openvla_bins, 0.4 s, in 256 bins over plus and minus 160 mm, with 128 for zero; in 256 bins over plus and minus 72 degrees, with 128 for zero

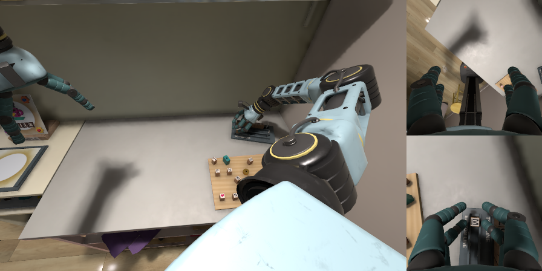R 172 -50 812, -52 50 69, 13 -75 64, 26, tips 19 -21 131, 19 21 131, -19 21 131, -19 -21 131. L -320 -42 341, 0 65 76, 68 -56 48, 112, tips 19 66 131, 19 -66 131, -19 -66 131, -19 66 131. Base. Camera 1456, 0 -65 -76

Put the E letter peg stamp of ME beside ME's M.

127 152 103 127 108 105 59 128 128 128 128 128 128 128 128 128 128 128 128 128 128 128 128 128 128 255 128 128 128 128 128 128 128 128 128 128 128 128 128 128 128
